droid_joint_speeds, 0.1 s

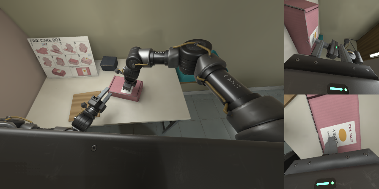R joints 81 -9 -103 76 -61 -12 92, 502 126 99, 13 26 -96, 98 -19 8, 0. L joints 24 55 -101 126 67 -6 -65, 423 222 166, 90 -43 -1, 1 0 100, 50. Torso joints 828. Base. Head 3 60. Camera 118 3 687, 50 3 -87, 5 -100 0

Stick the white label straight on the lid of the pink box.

[-0.17, -0.03, -0.11, -0.18, 0.16, -0.05, -0.17, 1.00, 0.02, -0.01, 0.00, -0.02, -0.01, -0.02, 0.01, 0.55, 0.001, 0.000, 0.000, 0.00, 0.00, 0.00]
